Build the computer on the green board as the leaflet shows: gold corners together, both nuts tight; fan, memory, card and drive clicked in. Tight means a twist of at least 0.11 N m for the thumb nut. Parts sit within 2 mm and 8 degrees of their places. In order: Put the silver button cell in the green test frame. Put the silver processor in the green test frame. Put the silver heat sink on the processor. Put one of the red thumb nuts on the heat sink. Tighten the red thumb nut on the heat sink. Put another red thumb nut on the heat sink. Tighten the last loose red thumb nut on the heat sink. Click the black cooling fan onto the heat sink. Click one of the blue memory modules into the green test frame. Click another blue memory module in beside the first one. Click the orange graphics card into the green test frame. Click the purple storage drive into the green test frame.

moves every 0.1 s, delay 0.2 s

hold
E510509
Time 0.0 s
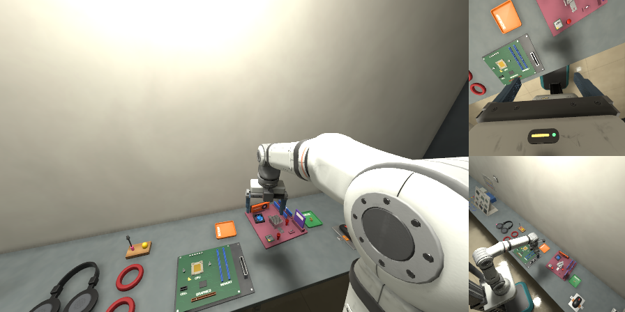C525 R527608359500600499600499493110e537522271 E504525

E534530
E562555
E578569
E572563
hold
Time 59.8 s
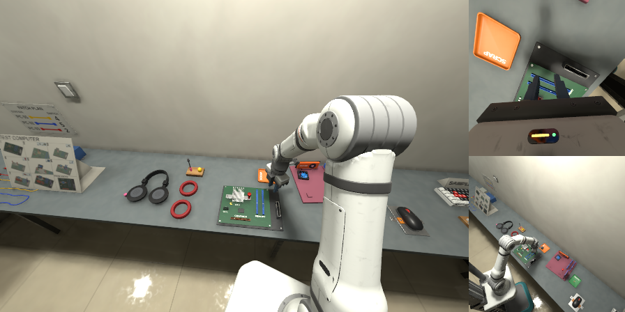C542 R549660365500600499550500413029e548532303 E524543

R546501507500458499500
R547501507500458499500
R547501506500458499500
R546501506500458500500
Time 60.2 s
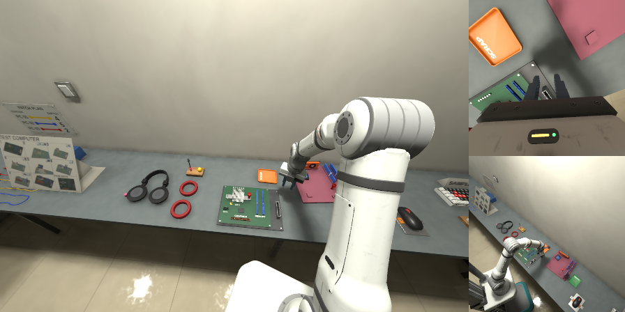C542 R568660368500600500589500455029e557534305 E524543

R546501507500458500500
R547501507500458499500
R547501507500458499500
R546501506500458499500
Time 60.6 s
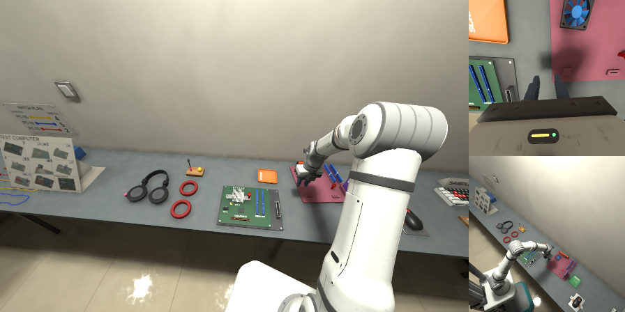C542 R589661371499600500598501519029e569539308 E524543

R546501507501458500500
R546501506500457500500
R546500507500458499500
R546501507500459499500
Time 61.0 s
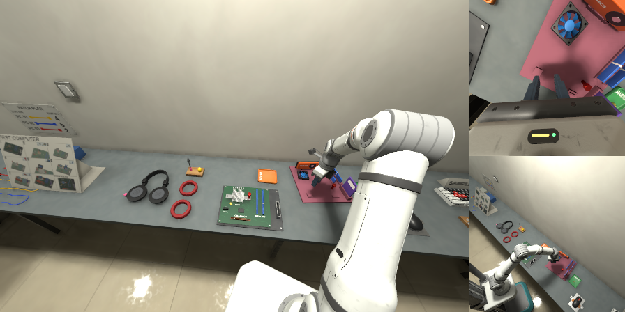C542 R605661373499600499576501565029e576542309 E524543

R544501506500460499500
R538503505500465499500
R530504504500472499500
R520507503500481500500
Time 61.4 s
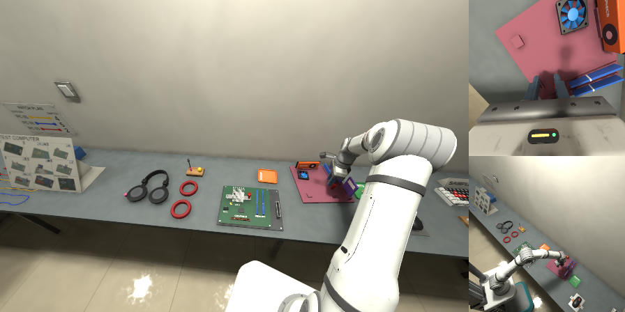C542 R626662376499600499522501597029e587551312 E524543

R512508502501489500500
R505506501
hold
hold
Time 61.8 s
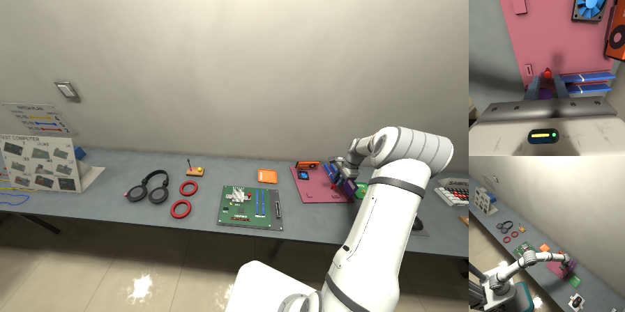C542 R633664377499600499499501600029e591554313 E524543

hold
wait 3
R500503500
R499507500
R499514500
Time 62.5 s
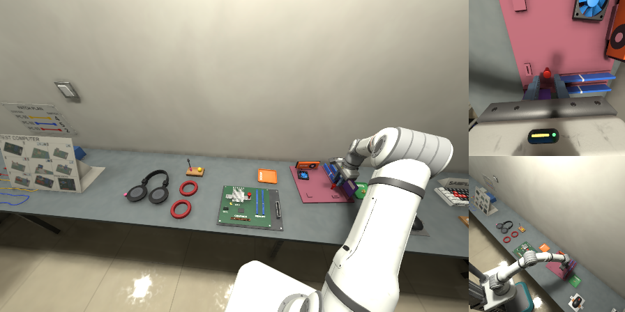C542 R634665377500600499499501600029e591554313 E524543

R499517500
R500515500
R500510500
R500505500
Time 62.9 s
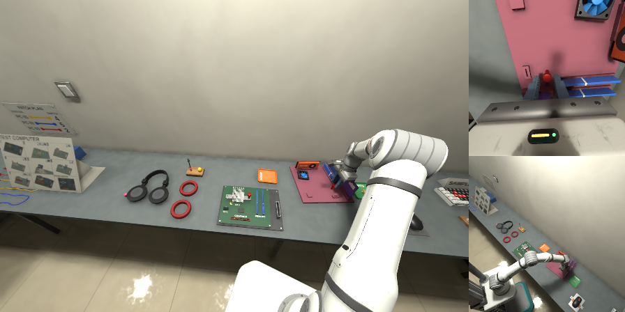C542 R633670377500600499499501600029e592557315 E524543

hold
hold
R500499500500500499471
hold
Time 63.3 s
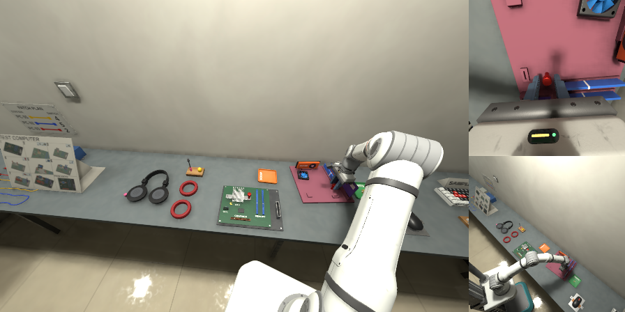C542 R633672377500600499499501600029e592558315 E524543

hold
hold
hold
R500500499
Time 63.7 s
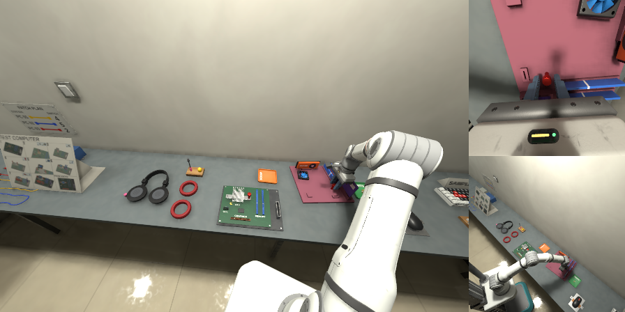C542 R633672378501600499499501600025e592558315 E524543

hold
hold
hold
hold
R500494500
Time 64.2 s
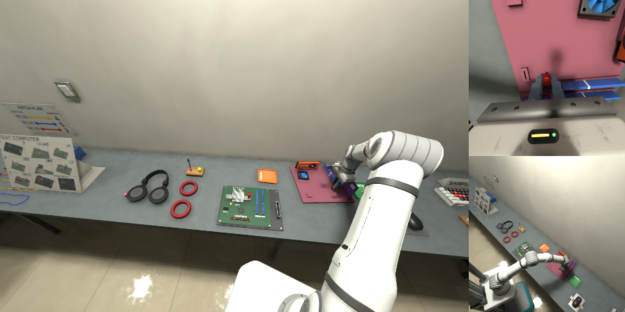C542 R633672377501600499499501600017e592558315 E524543

R498486500500499500500
R490474499500496500500
R479468498499493500500
R462471496499487500500
R447480495500481501500
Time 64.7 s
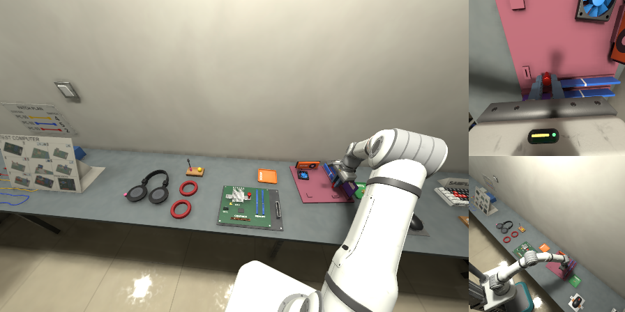C542 R632667377500600499497501600017e590555314 E524543

R438490494500478501500
R435495493500477500500
R434498493500477500500
R434497493500477501500
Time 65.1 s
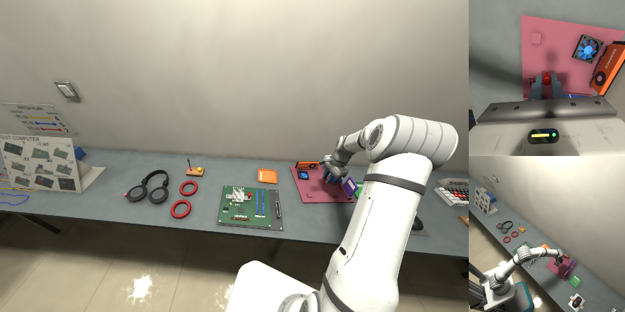C542 R613658376500600499474501596017e579544310 E524543

R435497493500477501500
R435498494500477501500
R434498494499477500500
R434498494499477500500
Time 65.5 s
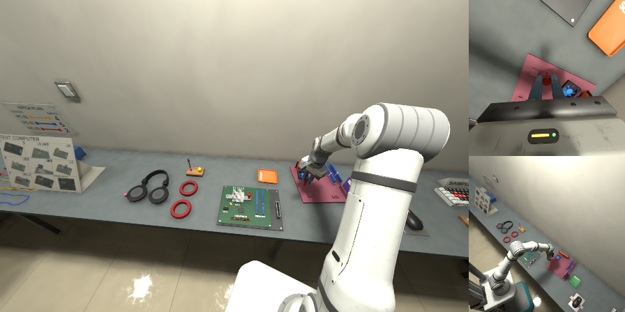C542 R583657373501600500441501581017e562536306 E524543

R434497493500477501500
R435497493500477501500
R435497493500477501500
R434498493500477501500
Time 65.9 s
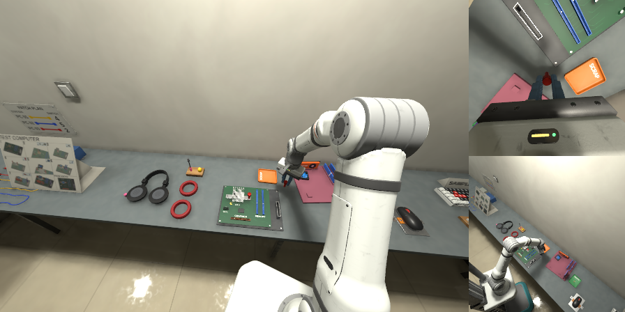C542 R560657370501600499420501561017e553533304 E524543

R434498494500477501500
R434497494500477501500
R435497494500477501500
R435498494500478501500
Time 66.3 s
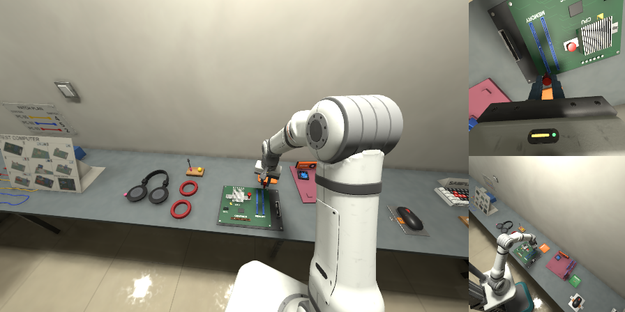C542 R534656368501600499405501532017e540532302 E524543

R436499494500478500500
R438502493500479500500
R448510494500482501500
R462518496500486501500
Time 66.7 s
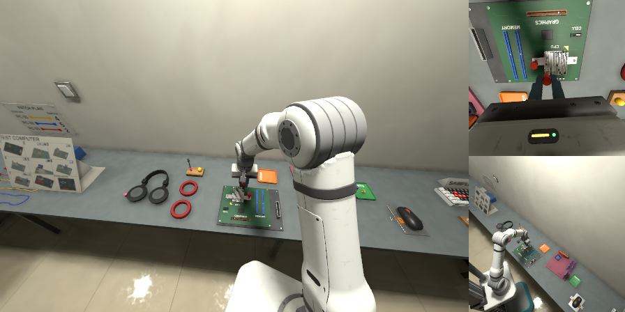C542 R507655365501600500400501501017e528533301 E524543

R479520499499492501500
R491517500
R498509500
R500504500501500500500
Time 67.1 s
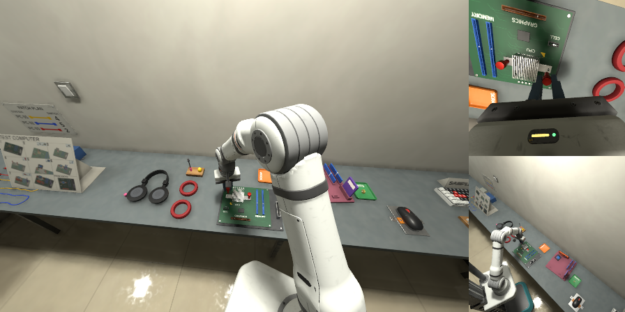C542 R491661364501600499402501480017e519537304 E524543

R500500500
hold
hold
hold
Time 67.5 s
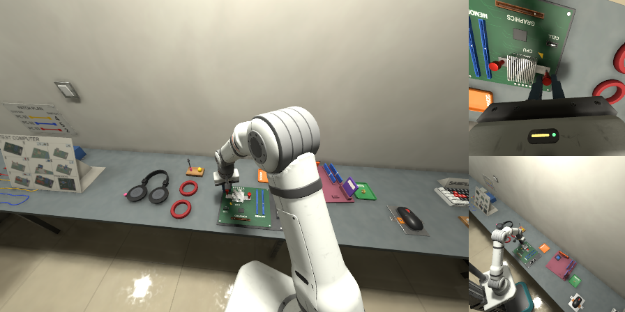C542 R490663364500600500402500480017e518539305 E524543

hold
R501503500
R501506500
R501508500
R500508500
